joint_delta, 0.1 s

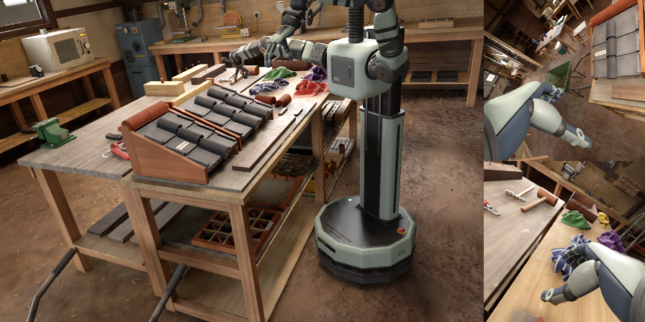R joints 119 56 -51 41 19 -48 84, 205 -856 942, 15 -30 -94, -91 -41 -1, 67, tips 13 -1 104, 18 79 106, 3 79 105, -10 80 102. L joints 158 15 54 81 67 -33 -27, 518 118 1233, 0 0 -100, -100 0 0, 81, tips 13 10 103, 18 -89 104, 3 -89 105, -11 -90 102. Torso joints 691. Base. Camera 1217 1229 1516, -37 -82 -44, -87 47 -14

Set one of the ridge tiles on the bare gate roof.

R512448511568528471503506t500497500i500504500m500503500r500503500 L500501500500500500500500 B500500500
